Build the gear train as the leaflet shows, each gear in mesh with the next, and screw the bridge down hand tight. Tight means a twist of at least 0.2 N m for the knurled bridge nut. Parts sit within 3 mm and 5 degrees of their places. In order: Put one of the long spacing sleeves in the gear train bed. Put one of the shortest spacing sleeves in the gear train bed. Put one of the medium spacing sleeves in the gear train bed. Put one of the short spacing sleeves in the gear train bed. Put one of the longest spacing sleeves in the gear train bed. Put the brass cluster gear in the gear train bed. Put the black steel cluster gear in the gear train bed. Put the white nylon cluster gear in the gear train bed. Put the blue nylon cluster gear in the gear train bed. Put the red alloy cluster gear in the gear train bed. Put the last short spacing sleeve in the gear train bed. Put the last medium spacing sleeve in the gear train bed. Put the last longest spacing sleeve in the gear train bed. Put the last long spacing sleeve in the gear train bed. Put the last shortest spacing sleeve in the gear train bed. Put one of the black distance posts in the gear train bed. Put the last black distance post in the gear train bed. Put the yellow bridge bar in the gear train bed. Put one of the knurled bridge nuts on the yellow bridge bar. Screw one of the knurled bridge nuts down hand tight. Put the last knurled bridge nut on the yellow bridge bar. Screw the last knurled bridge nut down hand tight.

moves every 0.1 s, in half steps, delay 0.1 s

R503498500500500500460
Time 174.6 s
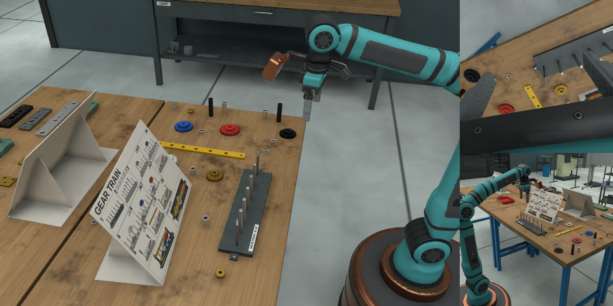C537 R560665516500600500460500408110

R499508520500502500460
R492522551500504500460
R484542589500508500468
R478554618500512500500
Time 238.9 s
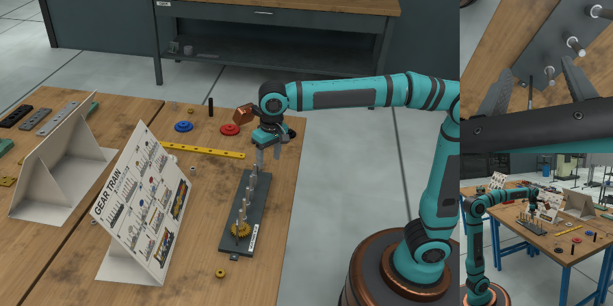C537 R532713519499600499421499439060

R562532655503490500500
R560534657503490500500
R557538657503490500500
R557540657503490500500
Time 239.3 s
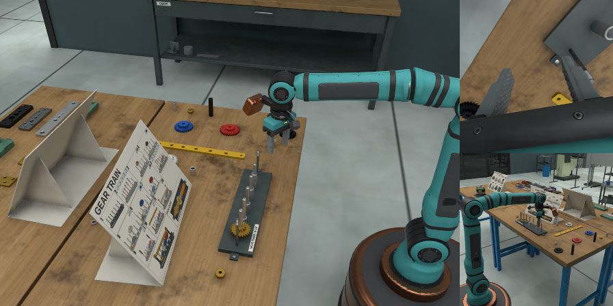C537 R543719545500600499425499434060

R553540655503490500500
R552542656503492500500
R547542658500492500500
R545542657501492499500
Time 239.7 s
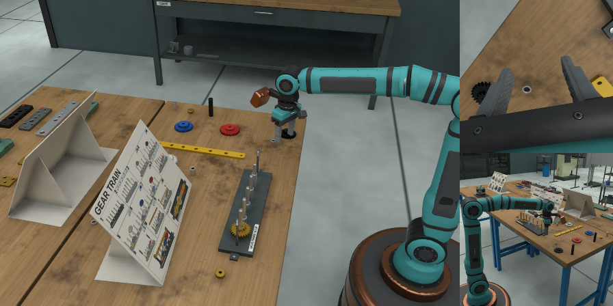C537 R551726572499600499428499430060

R541540653501492499500
R535536644503494500500
R529528620503496500500
R522520594503496500500
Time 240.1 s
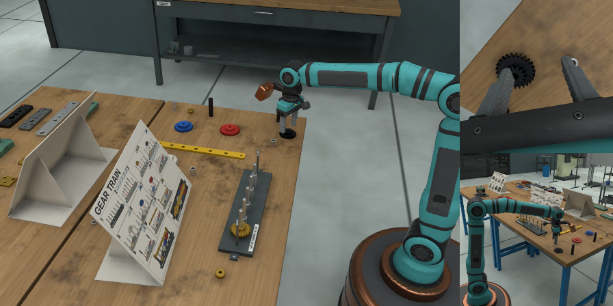C537 R557733596499600498431498428060

R512510557
R506504527
hold
hold
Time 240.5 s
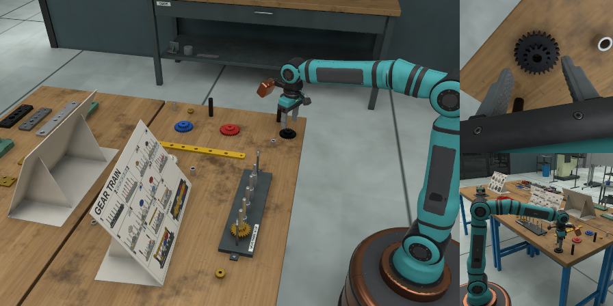C537 R559734604500600499432499427060

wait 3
R500498497
R499498496
hold
hold
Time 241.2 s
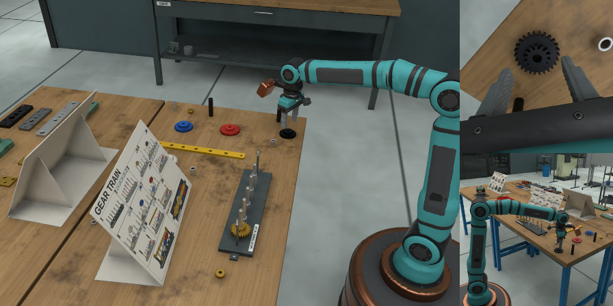C537 R559734603500600500432499427060

hold
R500514497500516500500
R500530497500530500500
R500542497500530500500
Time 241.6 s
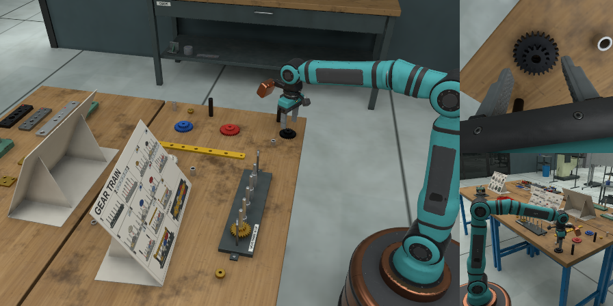C537 R558737603500600499427499432060

R501538499
R501532499
R503528497
R501518499
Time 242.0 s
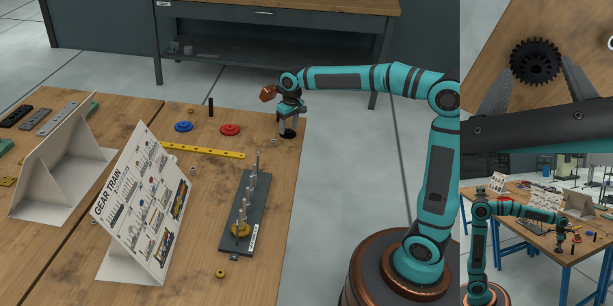C537 R558743603500600499422499438060

hold
hold
R501498499500500500470
hold
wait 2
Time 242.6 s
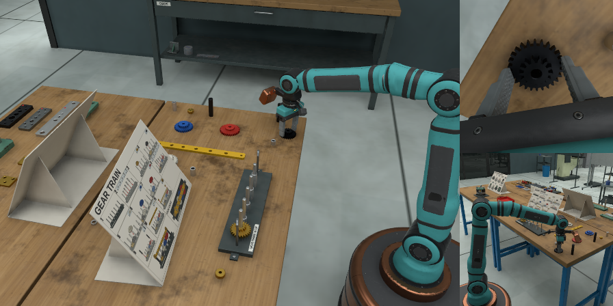C537 R559744603500600499422499438060

hold
hold
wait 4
R498472486
R494446467
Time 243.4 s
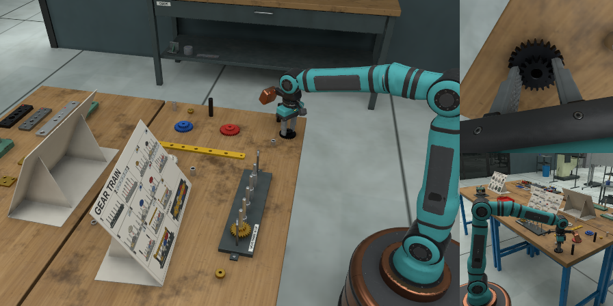C537 R559744603500600500422500438038

R483422431
R474414398501502501500
R465418374
R462420364500504500500
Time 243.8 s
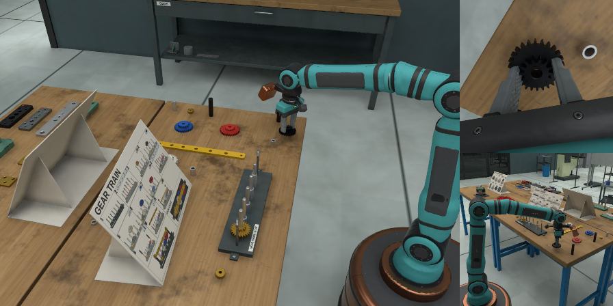C537 R555733592500600500422500438038

R457426360
R455428359497504500500
R453432358499504501500
R452436359499506501500
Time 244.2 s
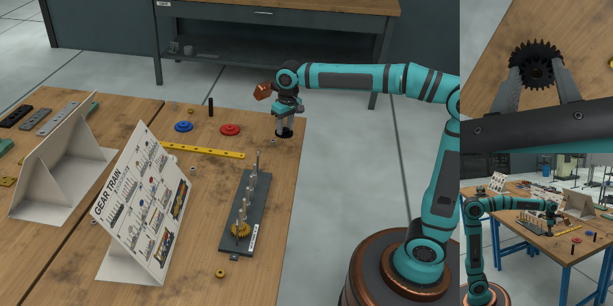C537 R548721568500600500420500440038

R449440356
R448444355499504499500
R445446355499504499500
R445452355497504500500
